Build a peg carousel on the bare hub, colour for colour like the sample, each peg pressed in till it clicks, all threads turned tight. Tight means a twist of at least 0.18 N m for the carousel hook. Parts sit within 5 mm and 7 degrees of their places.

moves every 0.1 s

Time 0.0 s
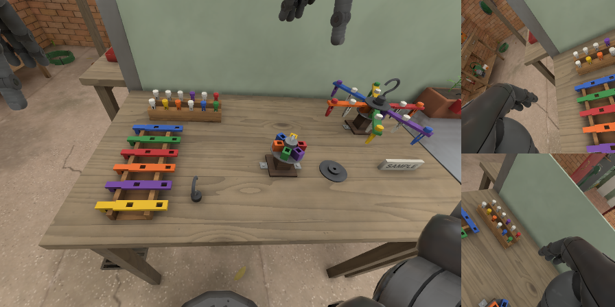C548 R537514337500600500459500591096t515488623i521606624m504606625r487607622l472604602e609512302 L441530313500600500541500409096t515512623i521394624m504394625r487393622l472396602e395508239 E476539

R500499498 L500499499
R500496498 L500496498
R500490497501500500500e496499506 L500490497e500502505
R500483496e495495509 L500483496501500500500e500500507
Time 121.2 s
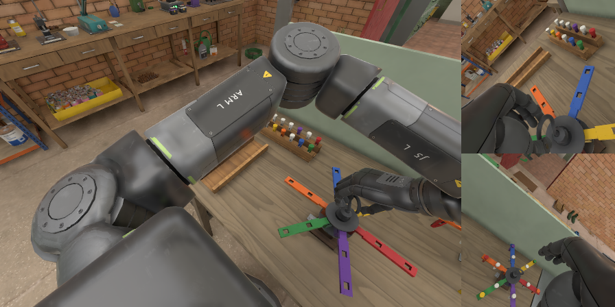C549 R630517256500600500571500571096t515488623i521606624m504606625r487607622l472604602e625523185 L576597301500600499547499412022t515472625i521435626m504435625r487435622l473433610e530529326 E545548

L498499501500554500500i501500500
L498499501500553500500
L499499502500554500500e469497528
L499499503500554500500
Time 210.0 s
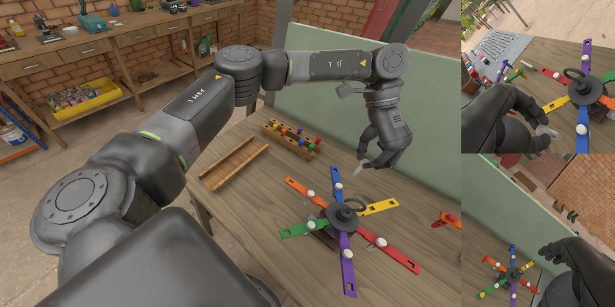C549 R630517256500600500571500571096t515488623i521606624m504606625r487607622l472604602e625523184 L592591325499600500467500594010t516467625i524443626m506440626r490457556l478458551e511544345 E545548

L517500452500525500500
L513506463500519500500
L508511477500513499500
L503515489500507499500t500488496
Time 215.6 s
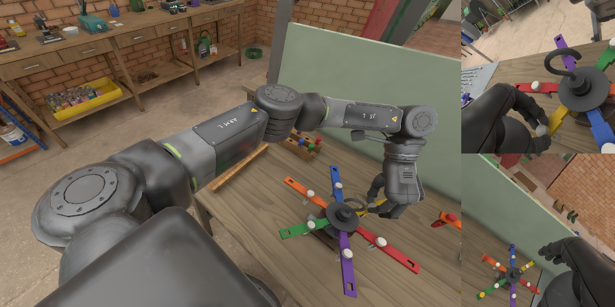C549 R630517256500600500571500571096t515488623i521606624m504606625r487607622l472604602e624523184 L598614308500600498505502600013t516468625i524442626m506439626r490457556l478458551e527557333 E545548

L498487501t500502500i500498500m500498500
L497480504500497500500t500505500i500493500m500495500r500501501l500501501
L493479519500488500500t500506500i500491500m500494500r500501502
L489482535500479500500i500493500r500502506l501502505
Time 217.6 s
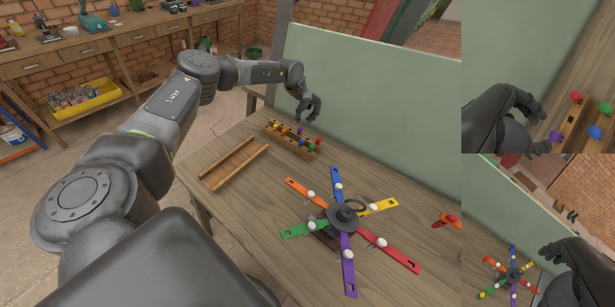C549 R630517256500600500571500571096t515488623i521606624m504606625r487607622l472604602e625523184 L575615398500600500403500475027t515474625i524433626m507432626r490460566l479461560e486550355 E545548

L499512501
hold
hold
hold
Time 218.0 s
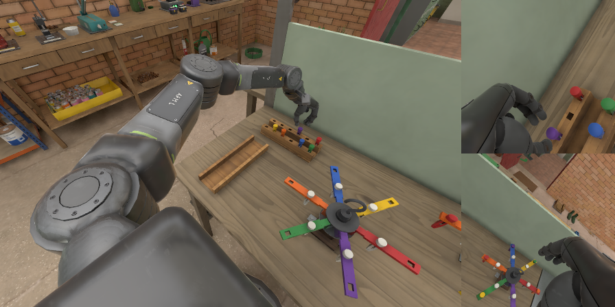C549 R630517256500600500571500571096t515488623i521606624m504606625r487607622l472604602e625523184 L575618398500600499404500473027t515474625i524433626m507432626r490460566l479461560e487552355 E545548

hold
hold
L500499499
L500499498
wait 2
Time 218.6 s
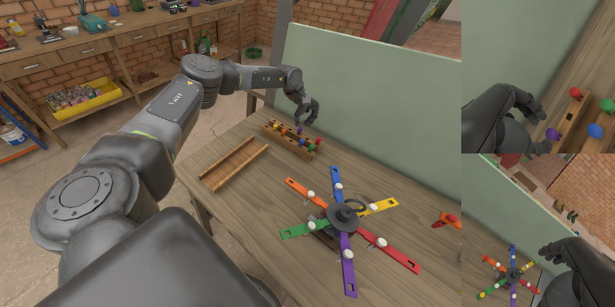C549 R630517256500600500571500571096t515488623i521606624m504606625r487607622l472604602e625523184 L575618398500600499404500473027t515474625i524433626m507432626r490460566l479461560e487552355 E545548

hold
L499505499
L499511499
L499514499
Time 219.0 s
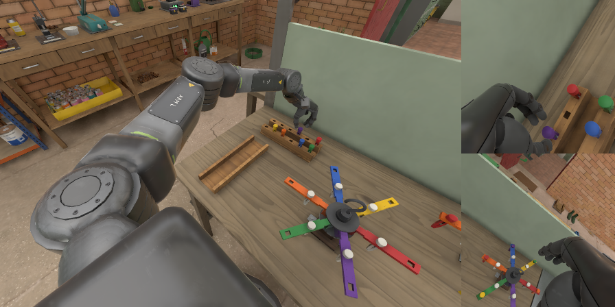C549 R630517256500600500571500571096t515488623i521606624m504606625r487607622l472604602e625523184 L575622398500600499404500473027t515474625i524433626m507432626r490460566l479461560e487553355 E545548

L499512500t500496500i500504500m500504500
L499508500t500494500i500507500m500506500
L499504499t500494500i500507500m500506500
Lt500494500i500507500m500506500
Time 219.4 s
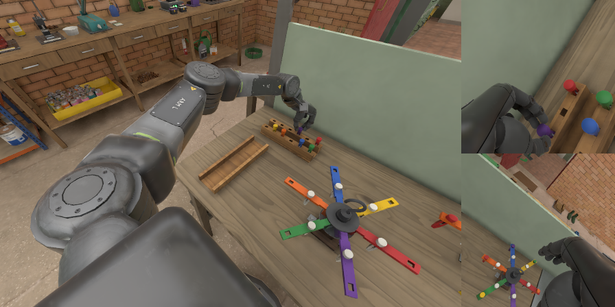C549 R630517256500600500571500571096t515488623i521606624m504606625r487607622l472604602e625523184 L575625398500600499404500473015t515468625i524439626m507438626r490460566l479461560e488555354 E545548

Lt500495500i500507500m500506500
Lt500499499i499504499m500502499
Lt501493498i499503498m499503498r500500499l500500499
Lt501487496i499504498m499504497r500500497l500500498
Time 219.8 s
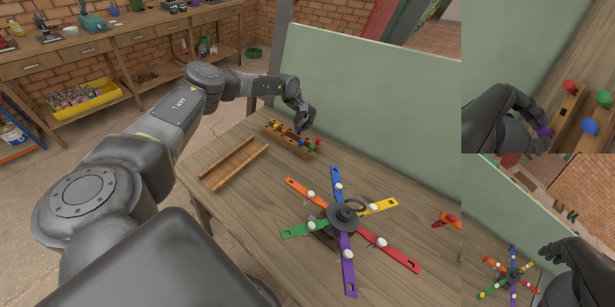C549 R630517256500600500571500571096t515488623i521606624m504606625r487607622l472604602e625523184 L575625398500600499404500473012t515468625i524442626m506441625r490460565l479461559e488555354 E545548

L499497500t502484495i499506498m500505498l501500497
L499489499r500500497
L500478499i498508497m500507497r500500497l501499497
L500466499t501488496r500500497
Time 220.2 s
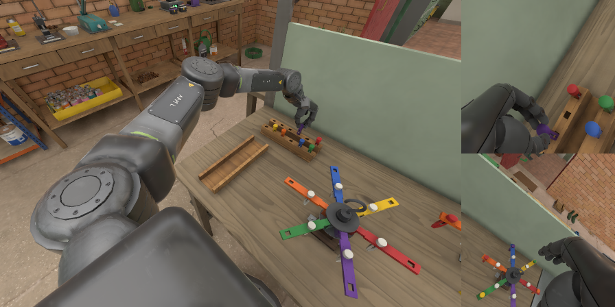C549 R630517256500600500571500571096t515488623i521606624m504606625r487607622l472604602e625523184 L575619398500600499404500473010t515466624i524442626m507440625r490460561l479461555e487553355 E545548

L499458497500501500500r500500497l500500498
L501458485500507500500t501487496r500500497l500500498
L505465470500515500500
L507473458500521500500r500499498l500499498
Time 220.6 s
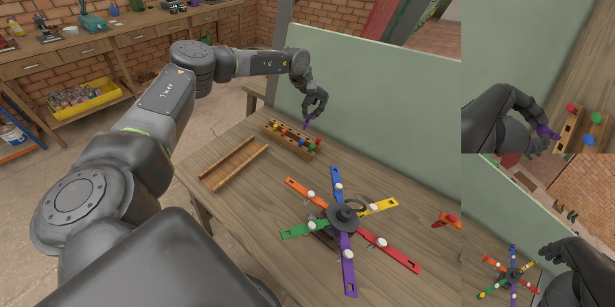C549 R630517256500600500571500571096t515488623i521606624m504606625r487607622l472604602e625523184 L577603390500600500401500488010t514467624i524442625m507441625r491460558l479460553e484545355 E545548

L508479450500525501500
L509483446500527500500
L510486444499528500500r499499499l500499499
L509487445499527500500
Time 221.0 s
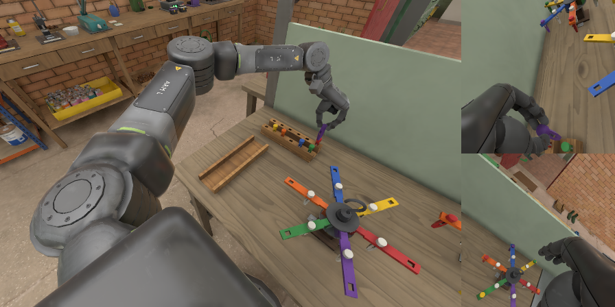C549 R630517256500600500571500571096t515488623i521606624m504606625r487607622l472604602e625523184 L581596367500600500404500528010t514467624i524442625m507441625r490459557l478459552e484543355 E545548

L509487445500527500500
L509488446500527500500r500499499l500499499
L508492449499526500500
L506500459499520500500
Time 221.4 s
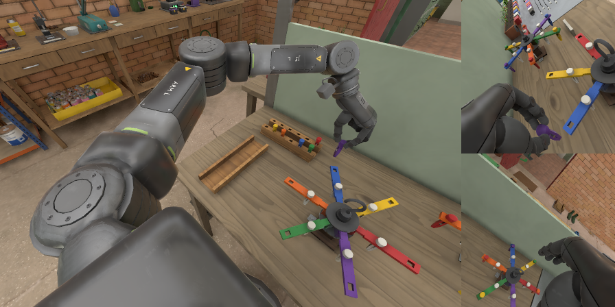C549 R630517256500600500571500571096t515488623i521606624m504606625r487607622l472604602e625523184 L585593344500600500422500562010t514467624i524442625m507441625r490458556l478458551e491542354 E545548

L504508473500514500500
L502513486500507500500
L500515494499503500500
L498510499
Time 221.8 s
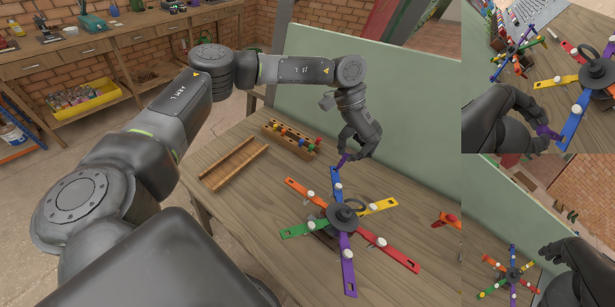C549 R630517256500600500571500571096t515488623i521606624m504606625r487607622l472604602e625523184 L586599339500600500428500570010t514467624i524442625m507441625r490458556l478458551e494545353 E545548

hold
hold
hold
Lt502484495i498508497m499507497r500499500
Lt503480493i498510496m499509496
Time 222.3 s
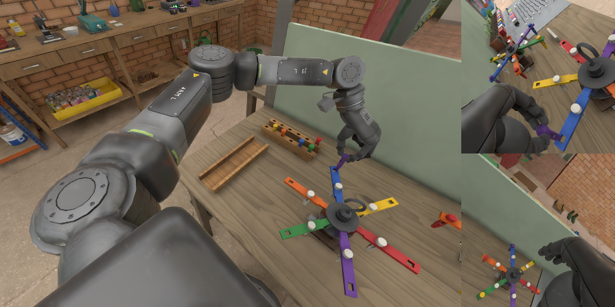C549 R630517256500600500571500571096t515488623i521606624m504606625r487607622l472604602e625523184 L586599339500600499428500570010t514467624i524442625m506441625r490457556l478458551e494546353 E545548

hold
Lt503480493m500510496
hold
hold
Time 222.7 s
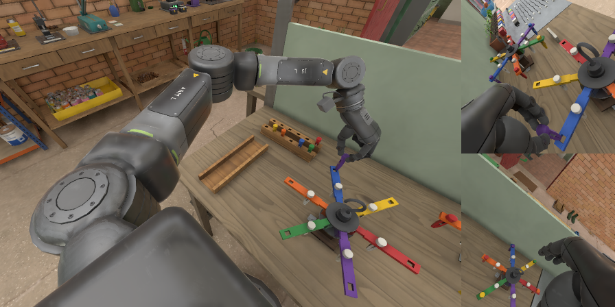C549 R630517256500600500571500571096t515488623i521606624m504606625r487607622l472604602e625523184 L586599339500600499428500570009t515466624i524443625m506441625r490457556l478458551e494546353 E545548

L498499500499498500500
L496500501499497500500
L496503501499498500500
L498507500
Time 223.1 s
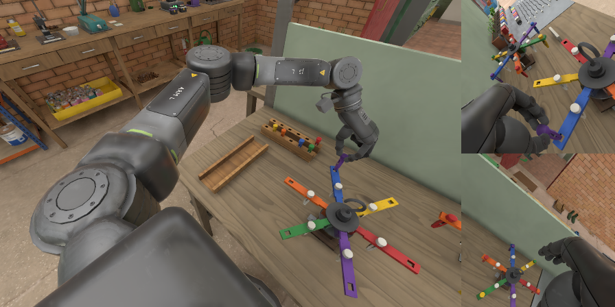C549 R630517256500600500571500571096t515488623i521606624m504606625r487607622l472604602e625523184 L585599339500600498426501568009t515466624i524443625m506441625r490457556l478458551e493546353 E545548

L499513500
L499517499
L500518499500501500500
L501518499
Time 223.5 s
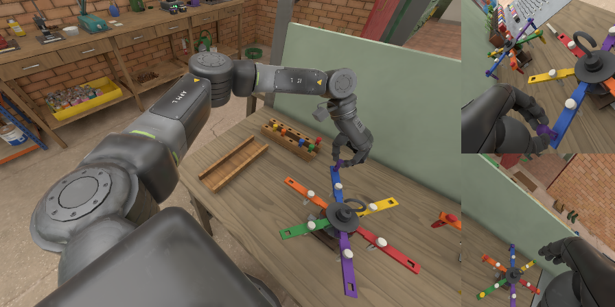C549 R630517256500600500571500571096t515488623i521606624m504606625r487607622l472604602e625523184 L586607339499600498427501568009t515466624i524443625m506441625r490457556l478458551e494550353 E545548

L501518499500502500500
L500519500
L500518501498501500500
L500517501497500500500
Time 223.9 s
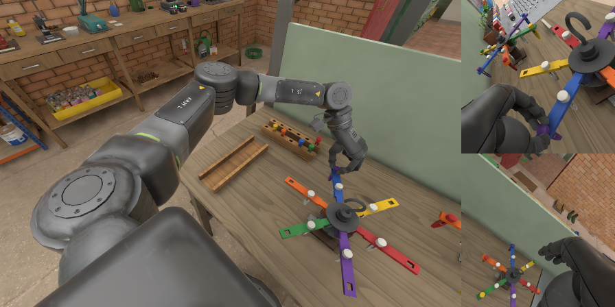C549 R630517256500600500571500571096t515488623i521606624m504606625r487607622l472604602e625523184 L586615339499600497428502569009t515466624i524443625m506441625r490457556l478458551e496555352 E545548

L499515501497500500500
L498515501497500501500
L498516501
hold
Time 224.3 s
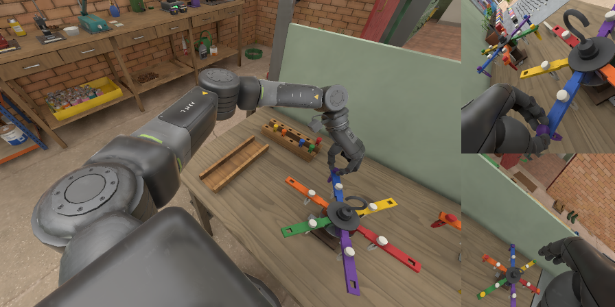C549 R630517256500600500571500571096t515488623i521606624m504606625r487607622l472604602e626524185 L588617340500600493428505569009t515466624i524443625m506441625r490457556l478458551e498558352 E545548

hold
L498513500
L498503498503500501500
L498491497505500500500
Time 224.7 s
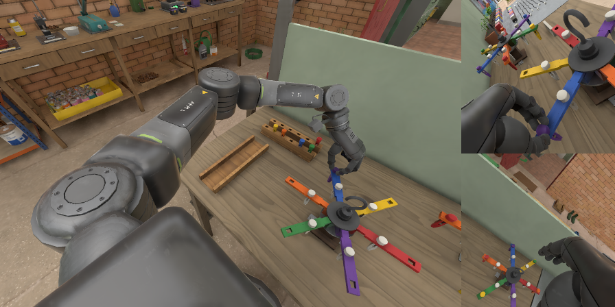C549 R630517256500600500571500571096t515488623i521606624m504606625r487607622l472604602e625524184 L587616340499600495428503569009t515467624i524443625m506442625r490457556l478458551e497556352 E545548

L498485496504501500500
L498483496
L497487498
hold
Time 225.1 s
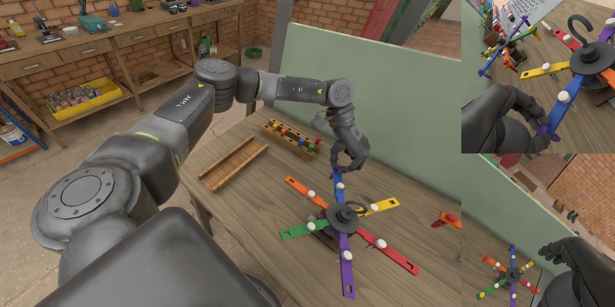C549 R630517256500600500571500571096t515488623i521606624m504606625r487607622l472604602e625523184 L586611338499600498428500570010t515466624i525442625m506441626r490457556l478458551e495553353 E545548

hold
hold
L500501501
L500505502t501485495i498509497m499508496
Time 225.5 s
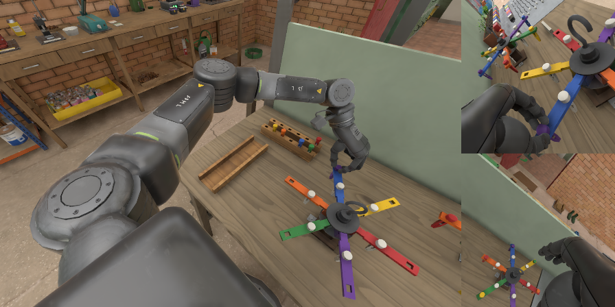C549 R630517256500600500571500571096t515488623i521606624m504606625r487607622l472604602e625523184 L586612338499600498428501570009t515466624i525442625m506441626r490457556l478458551e495553353 E545548

L499506502t500495499i499503499m500503499
L499505501t500501500i500499500m500499500
L499501500t500501500i500498500m500499500
L498497500t500501500i500498500m500498500
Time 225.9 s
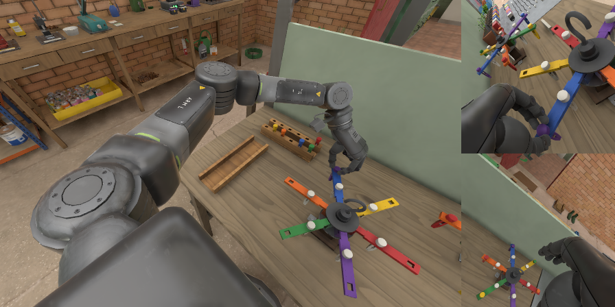C549 R630517256500600500571500571096t515488623i521606624m504606625r487607622l472604602e625523184 L586614339499600498428501570013t515468625i525440626m506439626r490457556l478458551e496554352 E545548

L498488500t500502500i500498500m500498500
L498480500500504499500t500505500i500494500m500494500r500501501l500501501
L495480502501517498500t500506500i499493500m500493500r500500503
L492484504503530497500m500495500r500501504l501502505
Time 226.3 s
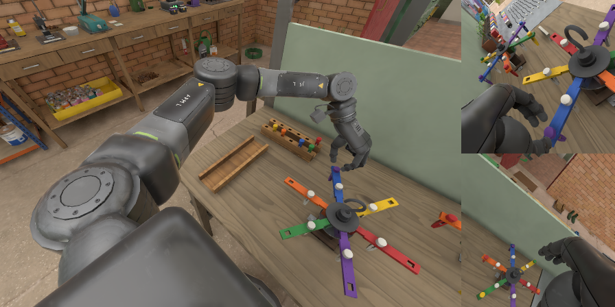C549 R630517256500600500571500571096t515488623i521606624m504606625r487607622l472604602e625523184 L586607340500600499436501577023t515472625i525435626m506434626r490457557l478459551e497552352 E545548

L490491505504538496500r500503505l501501504
L489497506504541496500r500502506l501501506
L490500507504542497500
L491500507505542498500r500499503l500501503
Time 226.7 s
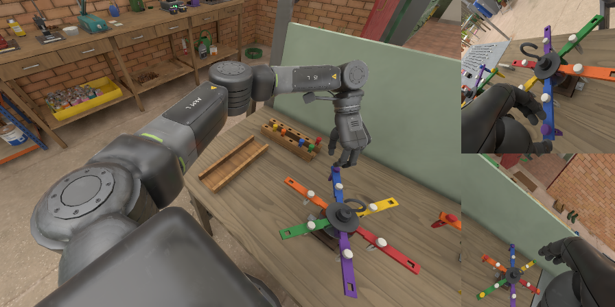C549 R630517256500600500571500571096t515488623i521606624m504606625r487607622l472604602e625523184 L582606342507600503490498599027t515474625i524432626m506432626r490460564l479460558e506552348 E545548

L492500508506542499500r500500502
L493500509507542500500l500500501
L495500510507542501500
L496501511506542501500
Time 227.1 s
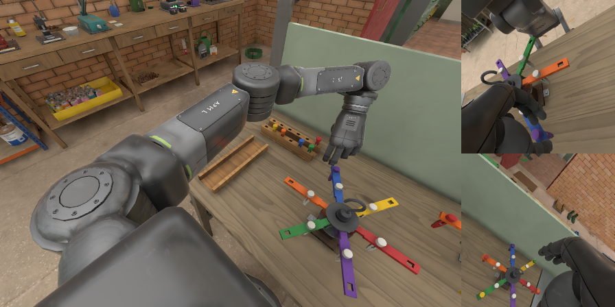C549 R630517256500600500571500571096t515488623i521606624m504606625r487607622l472604602e625523184 L580606346511599506550490586028t515474625i524432626m506432626r490460566l478461559e518550340 E545548

L498501512506542502500
L499501513507542503500
L500501513506542503500
L500501513506542503500
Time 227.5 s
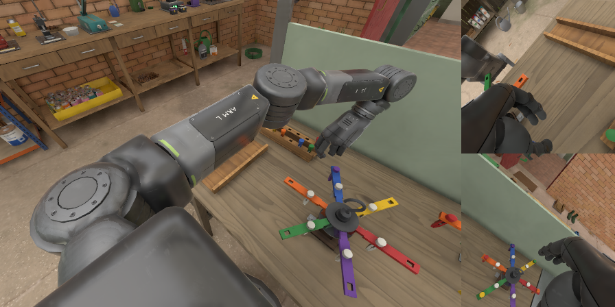C549 R630517256500600500571500571096t515488623i521606624m504606625r487607622l472604602e625523184 L579607352511599506591487539028t515474625i524432626m506432626r490460566l479461559e526548333 E545548

L500501513506542503500
L500501513506542503500e496486503
L500502513505542503500
L500501513505541503500
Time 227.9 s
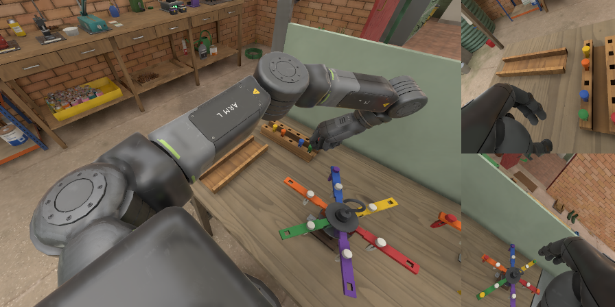C549 R629517256500600500571500571096t515488623i521606624m504606625r487607622l472604602e625524184 L580608358511599508597491477028t515474625i524432626m506432626r490460566l479461559e525543335 E545548

L500501513505541503500
L501501514505542503500
L502501514504541504500
L503501515504541504500
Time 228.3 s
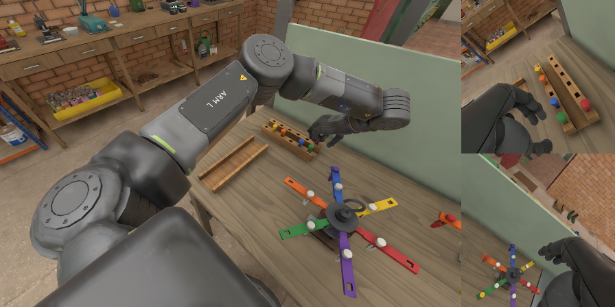C549 R630517256500600500571500571096t515488623i521606624m504606625r487607622l472604602e625524184 L581609364510599508565499424028t515474625i524432626m506432626r490460566l479461559e518538340 E545548

L504501516503541504500
L505502517502541505500
L506502519502542505500
L507502520501542504500
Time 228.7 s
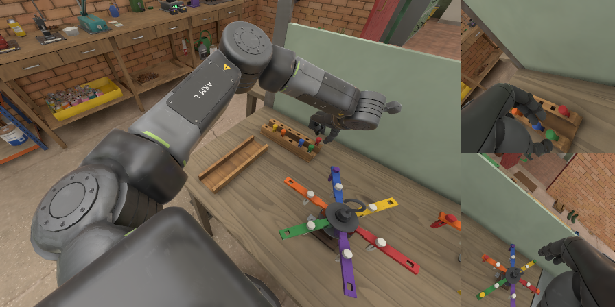C549 R630517256500600500571500571096t515488623i521606624m504606625r487607622l472604602e625524184 L584610371507600506509505401028t515474625i524432626m506432626r490460566l479461559e508535346 E545548

L509502521500542504500
L510503521499541504500
L509505521498539504500
L509508520498536503500
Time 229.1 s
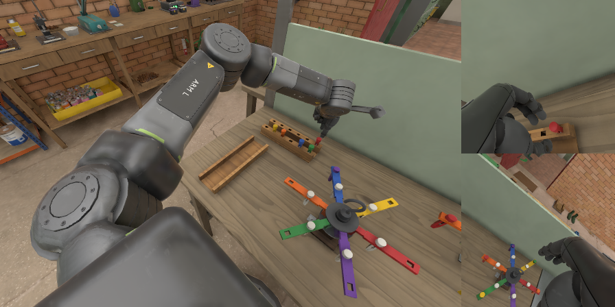C549 R630517256500600500571500571096t515488623i521606624m504606625r487607622l472604602e625524184 L588612379502600501449502414028t515474625i524432626m506432626r490460566l479461559e500538350 E545548

L506513514499525502500
L502517507499512500500
L500512502499504499500
hold
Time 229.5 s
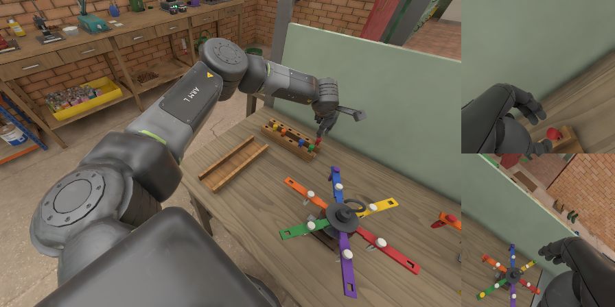C549 R630517256500600500571500571096t515488623i521606624m504606625r487607622l472604602e625524184 L590618383500600499430500429028t515474625i524432626m506432626r490460566l479461559e499544351 E545548

L499499500
hold
hold
hold
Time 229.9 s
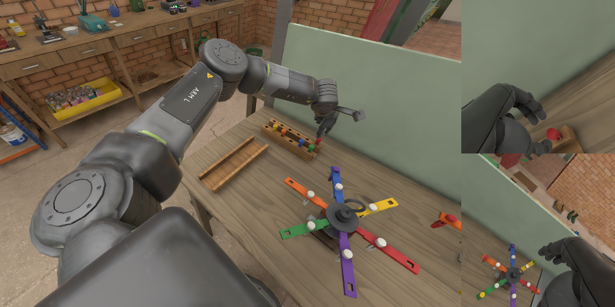C549 R630517256500600500571500571096t515488623i521606624m504606625r487607622l472604602e625524184 L590618383500600499430500429028t515474625i524432626m506432626r490460566l479461559e499544351 E545548

L499506499
L499513499
L499515499
L499513499t500496500i500504500m500504500
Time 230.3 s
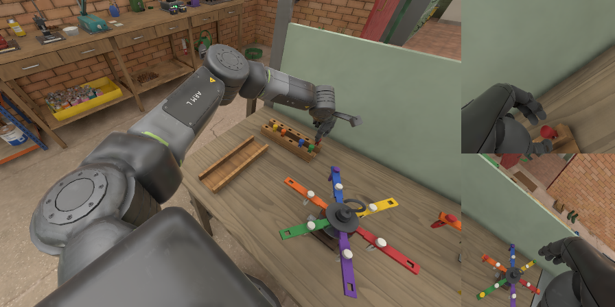C549 R630517256500600500571500571096t515488623i521606624m504606625r487607622l472604602e625524184 L590624383500600499430500429027t515474625i524432626m506432626r490460566l479461559e500546351 E545548

L499509499t500494500i500506500m500506500
L499503500i500506500m500506500
L499500500t500495500i500506500m500506500
Lt500495500i500506500m500506500
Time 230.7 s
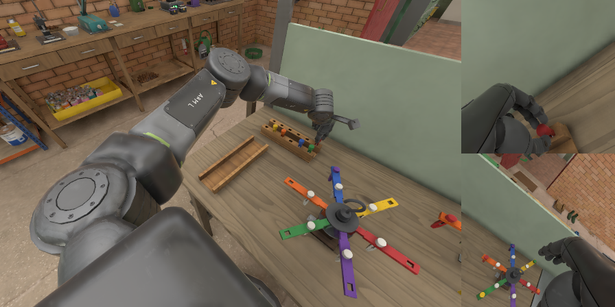C549 R630517256500600500571500571096t515488623i521606624m504606625r487607622l472604602e625524184 L590626383501600499430500429014t515468625i524440626m506439626r490460566l479461559e500548351 E545548

L499499499t500497500i500506500m500507499
Lt500497499i499502499m500503499
Lt501491497i499503498m500503497r500500499l500500499
L499498500t501485495i499504498m500505497r500500497l501500497
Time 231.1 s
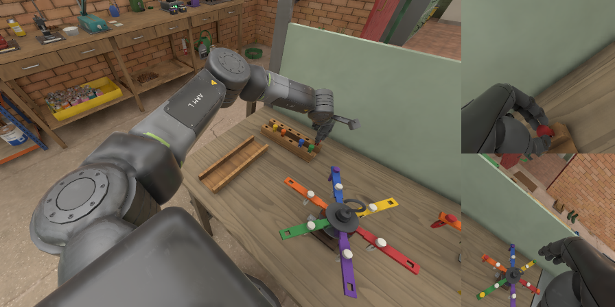C549 R630517256500600500571500571096t515488623i521606624m504606625r487607622l472604602e625524184 L590626383500600499430500429012t515468625i524442625m506441626r490460565l478461559e500548351 E545548

L499490500t501485495i499506498m500506497
L499479500m499507497r500500497l501499497
L499466499r500500497
L497459498500498500500t501488496r500500497l500500498e496474500
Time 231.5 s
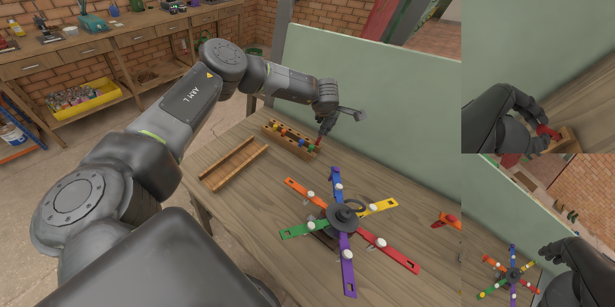C549 R630517256500600500571500571096t515488623i521606624m504606625r487607622l472604602e625524184 L590615383501600500430500428010t515466624i524442626m506440626r490460561l479460555e499544351 E545548

L493461492500488500500r500500497l500500498e497472498
L488468485500476501500e501473495
L484478480500467500500r500499497l500499498
L482485476500461500500
